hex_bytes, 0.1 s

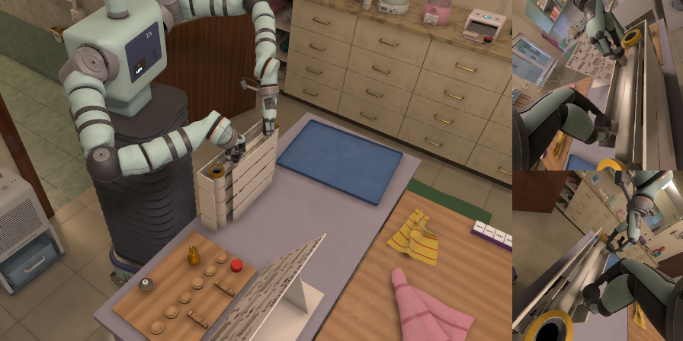R -29 868 957, -1 100 -1, 66 1 75, 12, tips 13 21 104, 13 56 105, 5 36 57. L 70 868 1092, 0 100 1, -21 -1 98, 12, tips 14 -22 105, 13 -56 106, 6 -37 57. Base. Camera 1968, 3 69 72, 100 -4 0

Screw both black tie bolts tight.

802804803809803A36FFF8008008008008008008018007EA7FE8068028077F7A2AFFF800800800800800800800800800800800800
